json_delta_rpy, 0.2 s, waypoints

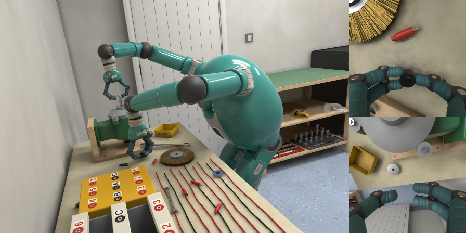R 565 -125 1024, -9 -4 -100, 99 -13 -8, 24, tips 0 -25 130, 12 16 131, -12 16 131. L 529 169 816, 0 0 -100, 86 51 0, 14, tips 0 18 129, 12 -14 131, -12 -13 130. Base. Camera 631 1170 1282, -25 -92 -29, -95 29 -12

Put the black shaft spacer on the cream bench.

{"right": {"position": {"x": 17.3, "y": 31.1, "z": -3.5}, "rotation": {"roll": -0.5, "pitch": 0.6, "yaw": -47.1}, "grip": 0.14, "thumb": {"thumb_x": 0.0, "thumb_y": 4.2, "thumb_z": -1.1}, "index": {"index_x": 0.0, "index_y": -1.5, "index_z": -1.0}, "middle": {"middle_x": 0.0, "middle_y": -1.2, "middle_z": -1.0}}, "left": {"position": {"x": -0.2, "y": -0.2, "z": 0.2}, "rotation": {"roll": 0.1, "pitch": -0.3, "yaw": -0.4}, "grip": 0.00, "thumb": {"thumb_x": 0.0, "thumb_y": -5.4, "thumb_z": -2.8}, "index": {"index_x": 0.0, "index_y": 6.2, "index_z": -2.8}, "middle": {"middle_x": 0.0, "middle_y": 6.2, "middle_z": -3.6}}, "base": {"forward": -0.3, "left": 0.2, "turn_left": 0.0}}
